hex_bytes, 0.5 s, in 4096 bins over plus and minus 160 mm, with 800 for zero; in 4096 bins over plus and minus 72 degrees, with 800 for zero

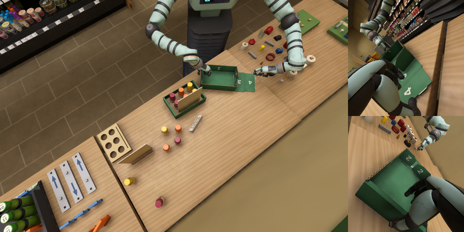R 142 892 587, -1 100 0, 98 1 -19, 35, tips 13 7 104, 13 72 105, 5 37 62. L 496 912 576, -20 98 2, 97 20 -12, 28, tips 13 -11 90, 13 -68 91, 5 -36 63. Base. Camera 956, -6 95 32, 100 6 0

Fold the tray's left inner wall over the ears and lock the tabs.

81D9788508008008009038008008008008008008008008008B788A86B8548067FEA57800800800800800800800800800800800800
